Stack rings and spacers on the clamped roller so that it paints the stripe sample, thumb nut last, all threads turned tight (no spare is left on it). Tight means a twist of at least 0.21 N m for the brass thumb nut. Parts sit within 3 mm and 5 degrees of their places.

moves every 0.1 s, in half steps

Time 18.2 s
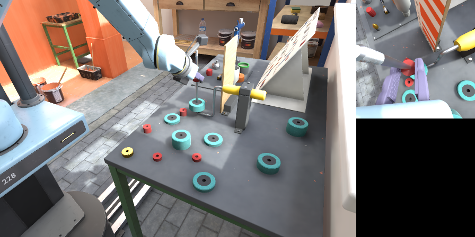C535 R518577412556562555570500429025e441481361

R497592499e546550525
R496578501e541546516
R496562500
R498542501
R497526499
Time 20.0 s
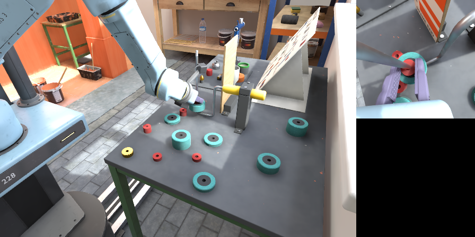C535 R518595412557562554570499428025e452494366

hold
hold
hold
R499496498
R492490490
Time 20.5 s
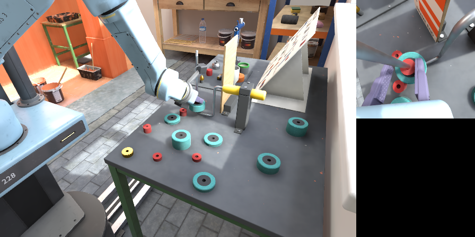C535 R518595412557562554570499428040e452493366

R483484474500500500532
R476480449500504500500
R473480427500512500500
R481490409502520499500
R494504397502526499500
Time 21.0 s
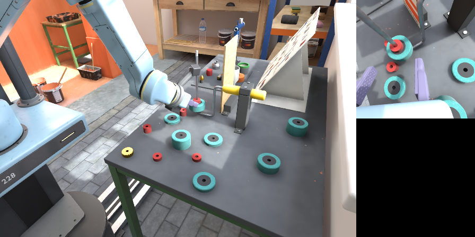C535 R512591396561562550563500422072e446487359

R501510392502530499500e494500464
R500508395501530497500
R499510393501530497500
R499510393501530497500
R499510393499530498500
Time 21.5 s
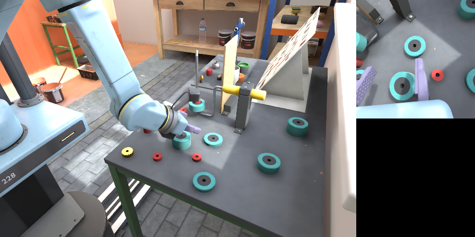C535 R512593366574560531539500408072e445487350

R497510394499528498500
R499510393501528497500
R497510394501530497500e495510461
R498508408499526498500e496510467
R498506423499522498500e499508475
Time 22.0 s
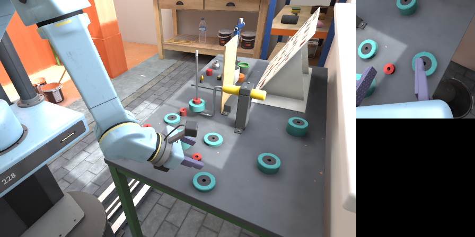C535 R512596337581558511513500401072e444490340

R499504449500514500500e500506485
R498502468500508500500e501504491
R499502486e499502496
R500500496e500502500
Re501500502
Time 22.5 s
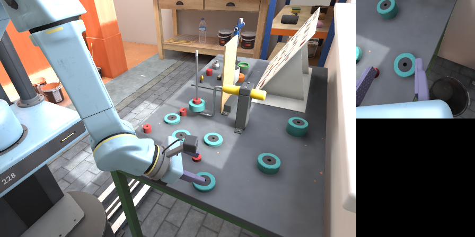C535 R511597329581558505506500400072e444491338

hold
R500504500
R504512500
R510522503
R517536504
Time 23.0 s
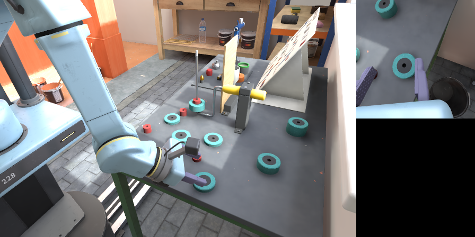C535 R512598329581558505506500400072e446493338

R519544503
R513538501
R507526502
R501516502
R500508500
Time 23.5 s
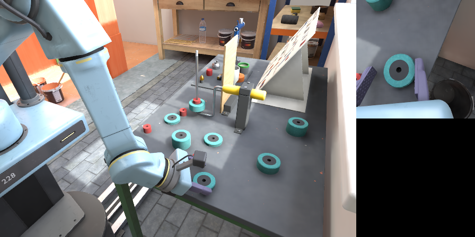C535 R515608330582558505506500400072e451501338

hold
hold
R500500500500502500460
R500500500500502500460
R500500500500500500460
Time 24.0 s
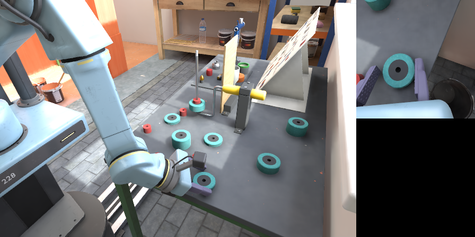C535 R515608330582558504505500400064e452501338

R500500500500500500460
R500500500500500500460
R500500500500500500490
R500496500500500500490
R500484500500500500490
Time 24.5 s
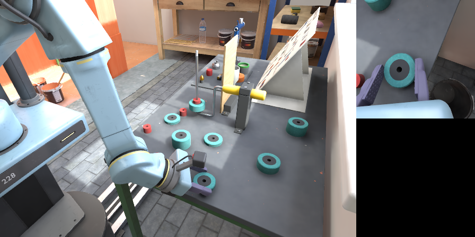C535 R515607330582558504505500400054e451501338

R501464502
R498438507500498500500
R497422520500496500500e457436511
R497422546500492500500
R495430571500488500500
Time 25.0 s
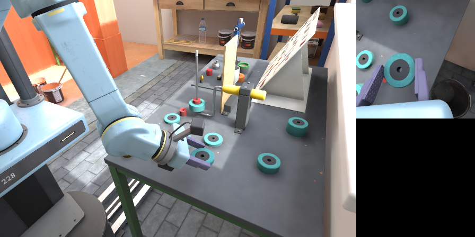C535 R515589337581558508510500400054e443487342

R495434590500486500500
R494440593500484500500
R493442593500484500500
R493440593500484500500
R494440593500484500500
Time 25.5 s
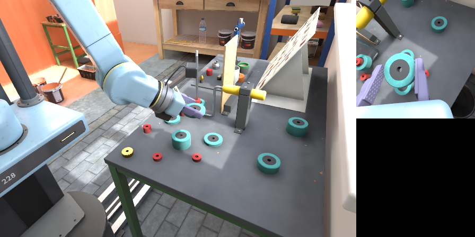C535 R513572363579557520524500403054e433474355

R494440593500484500500
R494442593500484500500
R494440593500484500500
R493440591500484500500
R492442589500484500500
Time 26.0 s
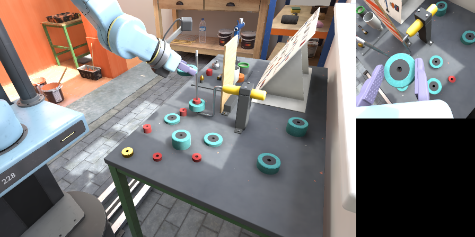C535 R510556389576558531539500408054e421465364

R494448582500486500500e470482512
R495456571500490500500e479488506
R497470546500492500500e486492503
R498482527
R501492513502498499500
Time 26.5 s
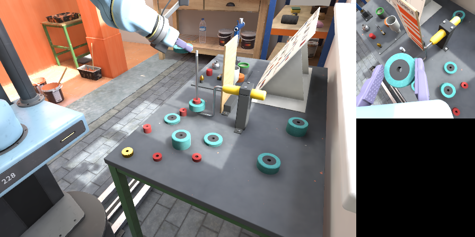C535 R509547403573558537546500411054e416461367

R500498504
hold
hold
R513502506
R529502512
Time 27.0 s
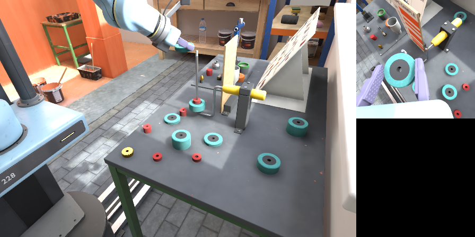C535 R511547404573557537546500411054e417462367

R542504520
R546502523
R533508517
R514514508
R503516503
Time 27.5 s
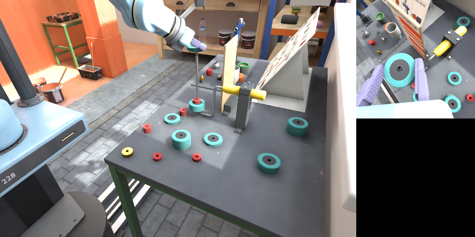C535 R519549408573557537546500411054e424466369

R500518500
R500518500
R500522500
R500538500
R500558500
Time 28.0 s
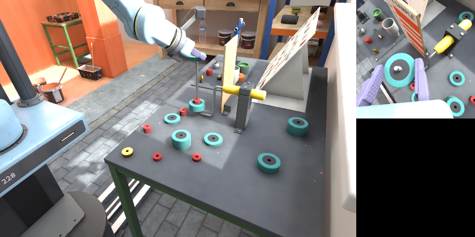C535 R519558408573557537546500411054e428469372

R500580500
R498596501
R498602501e558556522
R500600500
R499586498
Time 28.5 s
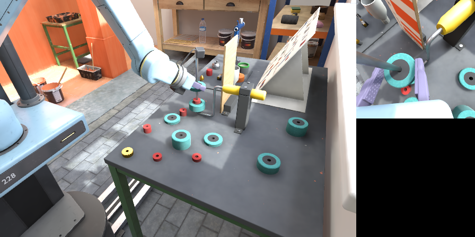C535 R519584408573557537546500411054e442482379

R498566501
R498544501
R498526501
hold
R497502499
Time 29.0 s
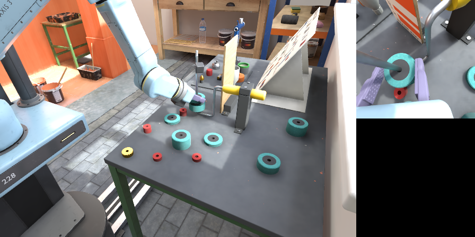C535 R519592408573557537545500411054e448490381

hold
hold
R498500501498498501518
hold
hold
hold
